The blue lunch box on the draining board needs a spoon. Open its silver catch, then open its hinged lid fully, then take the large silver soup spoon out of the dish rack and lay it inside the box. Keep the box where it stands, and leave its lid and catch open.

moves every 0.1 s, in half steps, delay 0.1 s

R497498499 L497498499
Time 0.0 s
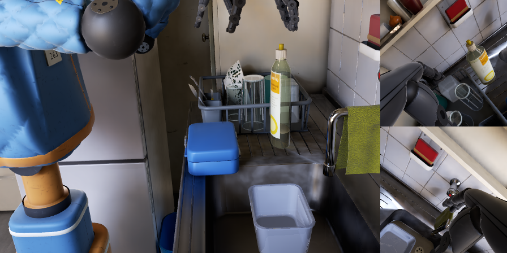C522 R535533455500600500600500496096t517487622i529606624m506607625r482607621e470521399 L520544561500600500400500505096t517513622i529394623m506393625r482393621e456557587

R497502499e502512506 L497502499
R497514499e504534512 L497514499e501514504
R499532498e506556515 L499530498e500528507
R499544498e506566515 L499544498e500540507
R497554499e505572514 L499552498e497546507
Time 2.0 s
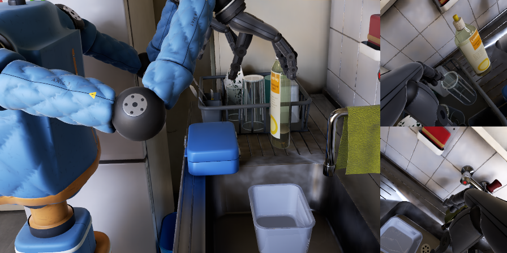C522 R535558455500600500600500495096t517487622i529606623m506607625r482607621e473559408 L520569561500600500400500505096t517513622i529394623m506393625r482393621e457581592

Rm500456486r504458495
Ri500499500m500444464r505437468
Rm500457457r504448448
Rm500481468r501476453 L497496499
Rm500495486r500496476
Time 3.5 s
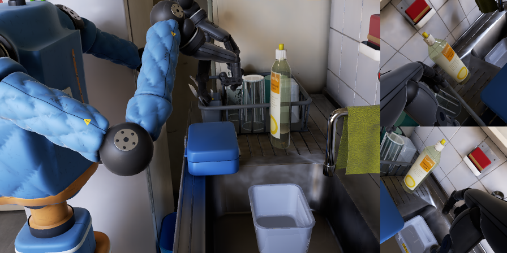C522 R511576473514599493588491546033t517511615i527577610m506544575r487540567e465576404 L518574543500600501406500534057t517492624i527418625m506418625r484418621e457576596

R416562558490448490500t500507501i499494498m500500499r500500498 L491516431498532501500t500490500i500505500m500505500r500505500
R418560557490450490500t500499500i500498499m500500501r500500499 L491516428499532498500t500501500i500501500m500501500r500503500
R420560556490452490500t500502499i500497500m500500499 L491518431499530498500t500491499i499507499m500504499
R423560558491452487500t501514492i499490496m500500498r500500498 L490524434500528500500t500499500i500502500m500502500
R440558561489456481500t500501496i500501499m500500501r500500501 L492534442500524500500t500491499i500505500m500503500
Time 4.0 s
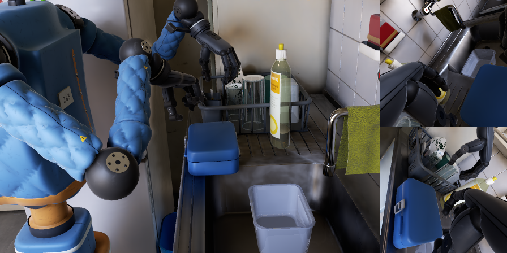C522 R490593489529595493556489582023t517519609i526573609m506544574r487540565e458586404 L516580524500600500420500560038t517481624i526427624m506426624r485424621e461579589

R465558561488462469500m500500501 L494546453499516498500t500501500i500498500m500499500
R485558562488466462500 L494554460499508498500i500498500
R493556561487470460500 L493560466500506500500m500499500
R497552551490476458500 L494560467500506500500
R498548533493484451500 L494558467500506500500
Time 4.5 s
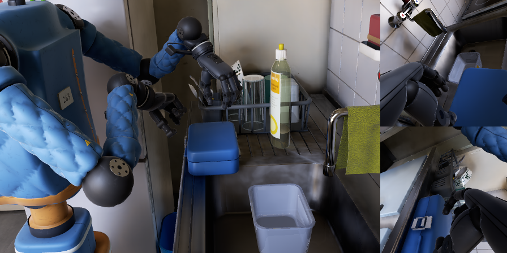C522 R486609506562578496523486596026t517517607i527576609m506544575r487540567e455592409 L515596513500600500426500568040t517481624i526425625m506425624r485425621e458586584

R499538516495492455500 L493546473
R498524504499496467500 L495530482499502498500
R499512498501498480500e490508492 L496514491
L498504497
hold
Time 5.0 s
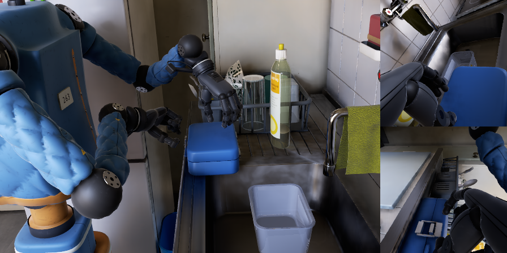C522 R487615508581559498515483597026t517517607i527576609m506544575r487540567e450597408 L514604508500600500428500569040t517482624i526425625m506425624r485425621e456590582

R499496498500502500500
hold
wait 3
L497496499
R497496499 L497494499
hold
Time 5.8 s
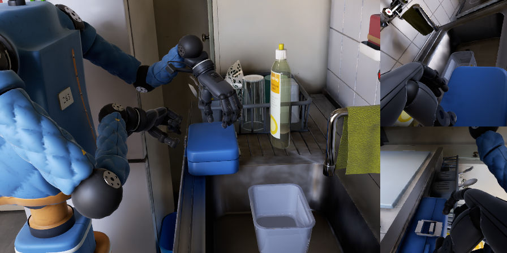C522 R487615508581559497516483597026t517517607i527576609m506544575r487540567e450597409 L514604508500600500428500569040t517482624i526425625m506425624r485425621e456590582

hold
R499498498501500497500 L496500498
R502504499498500487500 L493516497501502502500
R503512498498500480500 L491532497
R506510498499500484500 L493536500
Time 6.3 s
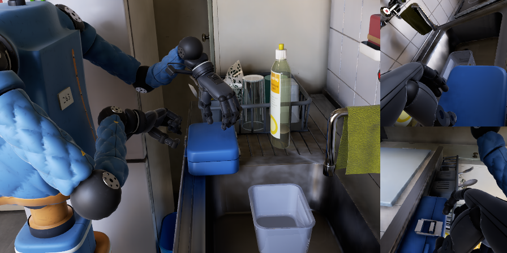C522 R488616508585552497514483597026t517517607i527576609m506544575r487540567e448598408 L513608508500600500428499570040t517482624i526425625m506425624r485425621e455591582

R507504500 L496530501
R507502500 L497524499
L497524499
R503500498 L497530499t500499500
L497534499
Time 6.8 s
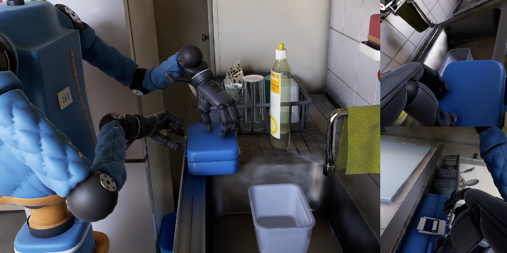C522 R489617508587550497514482598026t517517607i527576609m506544575r487540567e448598408 L513611508500600500428500570041t517483623i526427624m506425624r485425621e453592582

L496536501i500498500
Lt500497501i500497501
Lt500496501i500496501
Lt500495500i500499500m500500501
Lt501490499i500502500m500502500
Lt501486498i500504499m500503499
R500496500 Lt501487499m500503500
hold
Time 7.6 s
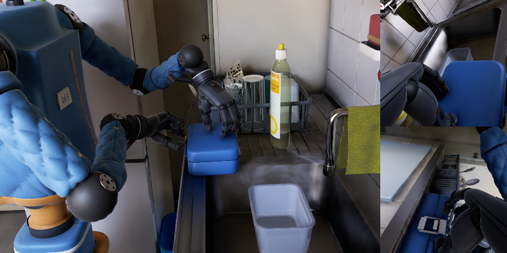C522 R490617508587550497514483598026t517517607i527576609m506544575r487540567e448598408 L514611508500600500428500570039t517484623i526428624m506427624r485425621e454592582

Lt501489499i500501500
Lt501492500i500499501m500499501
Lt501494500i500497501
Lt501495500m500498501
R504500499 Lt501496500i500496501
R510500500503500501500 Li500495501m500497501
R513500501 Lt500497500
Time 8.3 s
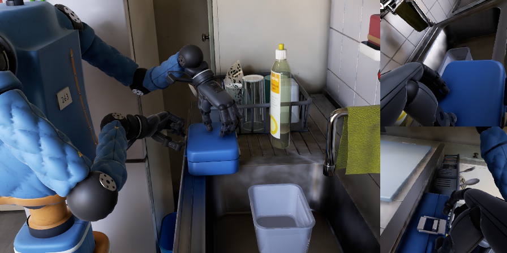C522 R491617508587550497514482597026t517517607i527576609m506544575r487540567e448598408 L513611508499600501428499570037t516483623i526431624m506428624r485425621e454592582

R512500499
R510498500
R509498499
R509498499i500501501
hold
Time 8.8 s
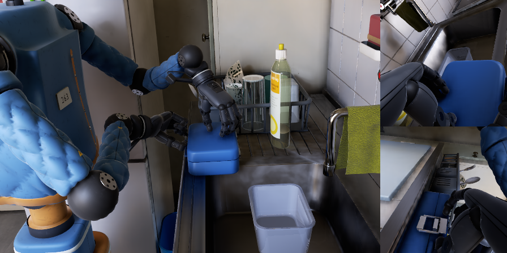C522 R492617508586550498513481597026t517517607i527575608m506544575r487540567e449598408 L513611508500600500428499570037t516483623i526430624m506428624r485425621e454592582

Ri500502502 Lt500498501
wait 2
R509496496t500505500i500496501
Rt500511500i499490501
Rt500511501i499489501
R509498496t500509501i499490501
Rt499500501i499496501
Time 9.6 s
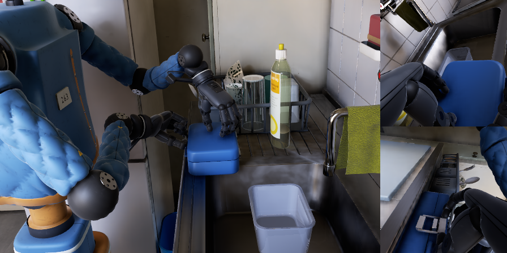C522 R492617508586550498513481597013t518525608i526565609m506544575r487540567e449597408 L513611508500600501428499570038t516483623i526430624m506428624r485425621e454592581

Rt500502498i500493496m500500499r500500499
Rt501511495i499486491m500500497r500500497
Rt502520492i499480487
Rt502519493i499481489m500500497r500500497
Rt502522492i498478488m500500497r500500497
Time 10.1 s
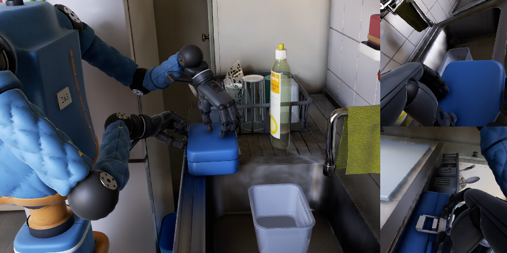C522 R492617508586550498513481597011t518526606i526564608m506544572r487540564e449598408 L513611508500600501428499570038t516483623i526430624m506428624r485425621e454592581

Rm500500497r500500497
Rt502521491m500500497r500500497
hold
Ri498478487m500500497r500501497
hold
R502500499 L499536503
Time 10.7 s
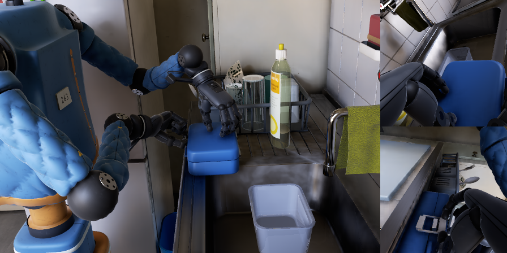C522 R492617508587550498513481597010t517527607i525563608m506544567r487541558e449598408 L513611508500600501428499570038t516483623i526430624m506428624r485425621e454592581

R494500499m500500497r500501498
R492500498 L501536502
R490500500 L502536503
R488502501
R486502500 Lt499495500
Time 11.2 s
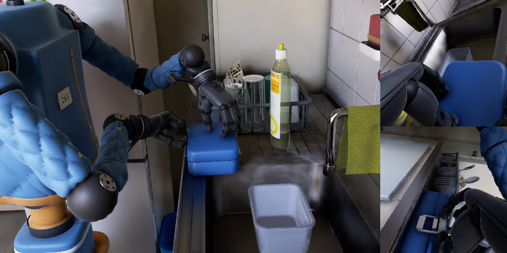C522 R492617508587549497514481597010t517528607i525564610m506544564r487542556e448598409 L514611508499600500428499570041t518486624i526430624m506428624r485425621e454592581

R483502500 Lt499493500
R481502501498498504500t503518491m500501500r500501500e502496499 L495536503t499492500i500497501
Rt503517492i498478486e504496499 Lt499491499m500498500
R481504501t504517492 Li500498500
Rt504516493i499479487
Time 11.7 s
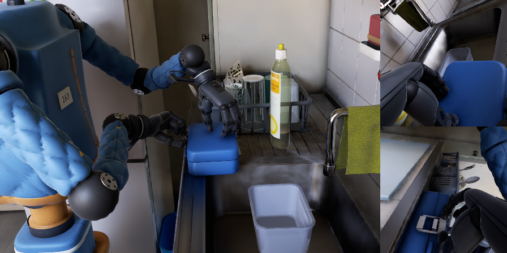C522 R491617508587549496515481597010t516528608i525564610m506545564r486543556e448598409 L514611508499600500428499570041t518486624i526430624m506427624r485425621e454592581

Rt504515493i499480487 Lt499489499i500499500m500500501
L495534503t499485498i500501500m500501500
Lt500480498i500504500m500503500
Rt503517493i499479487
R494502499499498503500 Lt500483498m500502500
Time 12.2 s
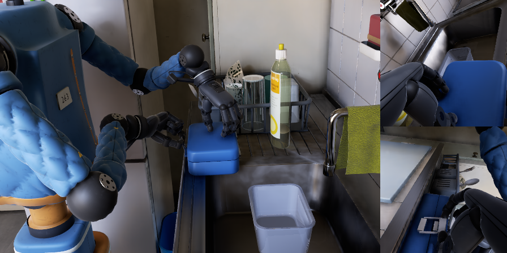C522 R490617508587550497514481597011t517527607i525564610m506545564r486543556e448598409 L514611508499600500428499570035t517481623i526430624m506429624r485425621e454592581

R492502498500500507500t503518492i498478486 Lt500490499i500501500m500499500
R490502500500500507500 Lt500495500i500498501
R493502500499498506500 Lt500498500i500497501m500497501
Lt500500501i500496501
R494502499 L495534503t500501501i500495501
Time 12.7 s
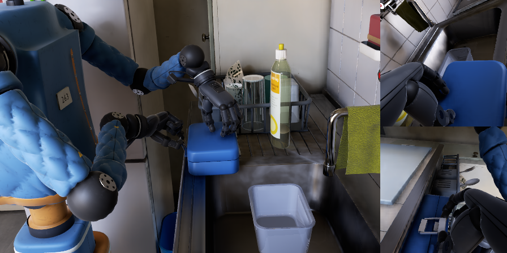C522 R489617508585553497515482597011t517527607i525564610m506545564r486543556e448598409 L514611508500600500428500570031t517477622i525432624m506428624r485425621e454592581

hold
R493502500499500503500t503515494i499480488 Lt500502501i501495501m500497501
R487506499500500510500t502512496i499483490
R483508500500498517500t502509497i499485492 Li500495501
R480514499499498520500t502508497i499486492 Lt500503501
R483516500500500522500t501507498i500494498
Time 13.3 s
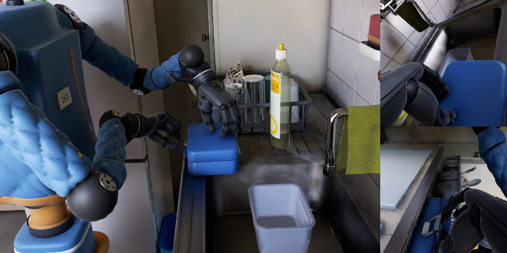C522 R486619508579561498516483597000t519535605i524551603m506545564r486543556e448598409 L514611508500600500428500570032t517477622i526431624m506427624r485425621e454592581

R484516501500500524500t499497502i501510506m500499508r500498507
R487516502502500523500t498496503
Ri501509504r500499506
Rm500500505r500499505
Ri500501501m500500504
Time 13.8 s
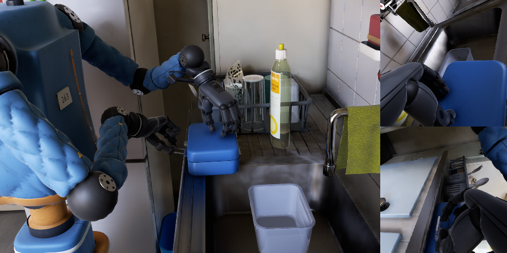C522 R483623509570572498519485597004t517532607i525561609m506544572r487541564e448598409 L514611508500600500428500570032t517478622i526431624m506427624r485425621e454592581

L500498500500500500500
hold
hold
Li500498500
hold
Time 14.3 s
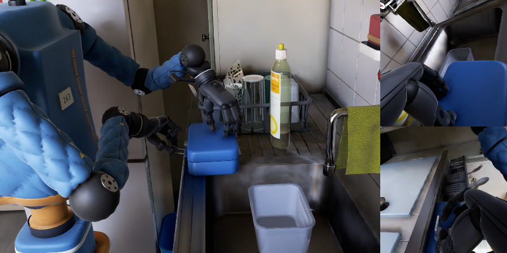C522 R483623509570572498519485597005t517531608i525561609m506544575r487540566e448598409 L515611508500600500428500570037t517480623i526427624m506425625r485425621e454592581

R494502499499500503500
R490508500500500510500 Lt500501500
R489512498500500514500
R493516497500500517500
R496514498500500514500
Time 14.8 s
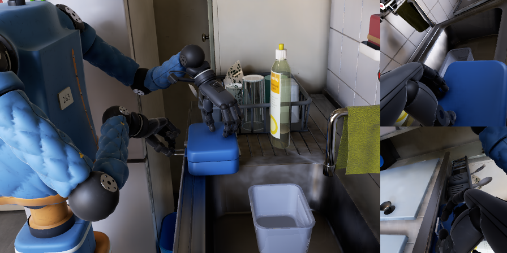C522 R481626508562578498520487597005t517531608i525561609m506544575r487540566e448598409 L515611508500600500428500570038t517480623i526426624m506425625r485425621e454592582

R497506499
hold
hold
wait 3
R497500499
hold
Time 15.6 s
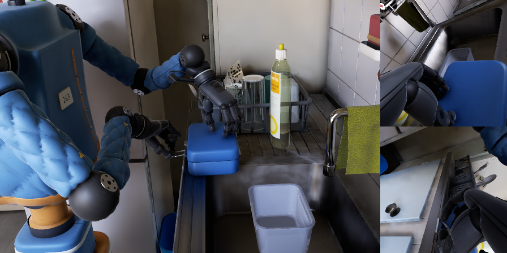C522 R481627508560580498520487597005t517531608i525561609m506544575r487540566e448598409 L515611508500600500428500570038t517480623i526426624m506425625r485425621e454592582

hold
hold
R494486499t500495500i500506499
R492472498503500501500t500490500i501513499
R492466491513506501500t500486501i501516500
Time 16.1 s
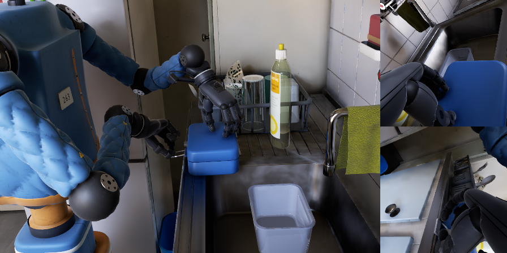C522 R480625508560580499520487597012t517527607i526567609m506544575r487540566e448598409 L515611508500600500428500570038t517480623i526426624m506425625r485425621e454592582

R495468482526512502500t500489501i501511500
R496474476536516502500t500493500i500505500
R499478474542518500500i500501500
R499478474543518499500e438522456
R499478474543518499500e435522462
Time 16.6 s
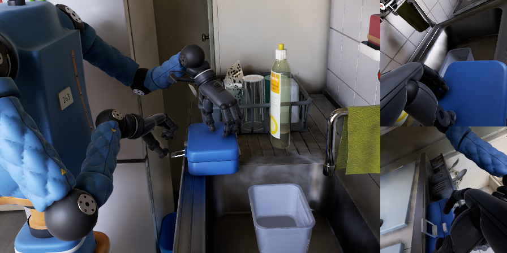C522 R480617503560579517534456583028t517516608i527577609m506544575r487540566e435603398 L515611508500600500428500570038t517480623i526426624m506425625r485425621e454592582

R498482477537516501500e437520473
R499488481529514499500e448516485
R500492490516508499500e471508493
Re492504498
R497498499500500500500
